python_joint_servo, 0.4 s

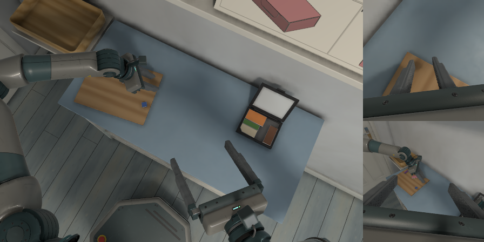R joints 74 20 -32 139 -107 90 49, 467 41 411, 39 81 -45, 85 -50 -17, 128. L joints 86 70 -96 110 -99 54 10, 621 375 62, 38 -25 -89, -54 -84 1, 44. Torso joints 649. Base. Camera 368 23 1045, 20 17 -97, 64 -77 0
right.servo_j([1.296, 0.355, -0.560, 2.420, -1.862, 1.564, 0.863])
right.gripper.move(0.128)
left.servo_j([1.506, 1.222, -1.684, 1.928, -1.730, 0.945, 0.172])
left.gripper.move(0.044)
torso.move(0.649)
base.move(0.000, 0.000, 0.000)

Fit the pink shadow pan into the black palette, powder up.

right.servo_j([1.295, 0.357, -0.560, 2.419, -1.861, 1.563, 0.861])
left.servo_j([1.469, 1.393, -1.660, 1.909, -1.705, 0.932, 0.120])
